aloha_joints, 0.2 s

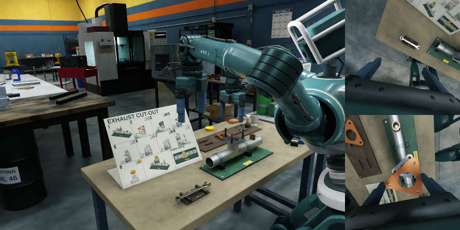R joints 119 20 -105 103 -64 80 3, 393 -26 211, 0 1 -100, -97 26 0, 95. L joints -5 121 26 106 126 -99 27, 351 371 336, 0 0 -100, 0 -100 0, 110. Torso joints 376. Base. Camera -58 1002 554, 59 -76 -28, -80 -60 -4
[-0.080, 2.115, 0.450, 1.844, 2.195, -1.720, 0.472, 1.00, 2.075, 0.342, -1.829, 1.804, -1.120, 1.392, 0.054, 0.86, 0.376, 0.000, 0.000, 0.000]

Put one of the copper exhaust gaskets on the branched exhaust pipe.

[-0.079, 2.115, 0.450, 1.845, 2.195, -1.720, 0.472, 1.00, 2.057, 0.335, -1.839, 1.830, -1.139, 1.364, 0.081, 0.84, 0.376, 0.000, 0.000, 0.000]
